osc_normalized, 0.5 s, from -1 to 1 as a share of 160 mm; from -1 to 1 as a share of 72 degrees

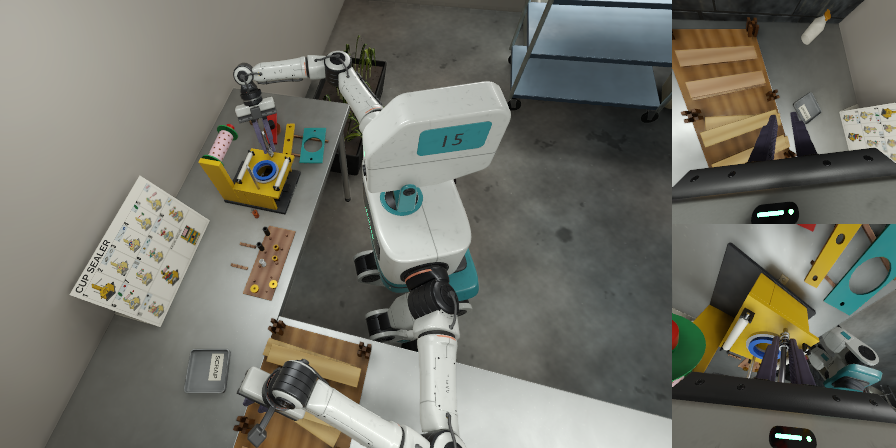R 422 -447 160, -5 50 -87, -100 -10 1, 18. L 484 378 307, 51 0 -86, 75 -50 44, 25. Base. Camera 231 449 1209, 1 -46 -89, -98 16 -9

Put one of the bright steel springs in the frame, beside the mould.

[-0.003, -0.001, -0.058, 0.000, 0.000, 0.000, 1.00, 0.000, 0.000, 0.000, 0.000, 0.000, 0.000, 0.60, 0.000, 0.000, 0.000]
